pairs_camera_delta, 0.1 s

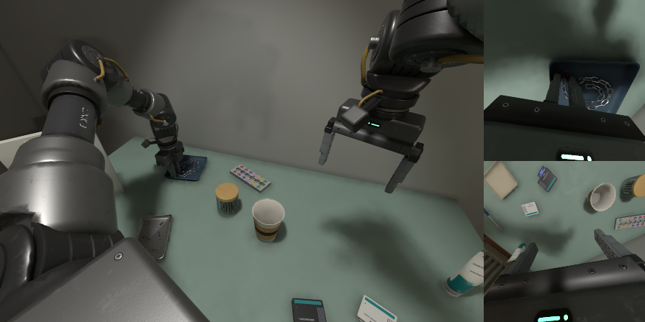R 211 18 392, 0 78 62, -77 -40 50, 110. L -266 46 841, 0 78 62, 34 -59 74, 16. Base. Camera 581, 0 -78 -62

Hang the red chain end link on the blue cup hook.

R: position x=+0 y=+0 z=+0 | L: position x=+1 y=+2 z=+1 | base forward=+0 left=+0 turn_left=+0.0
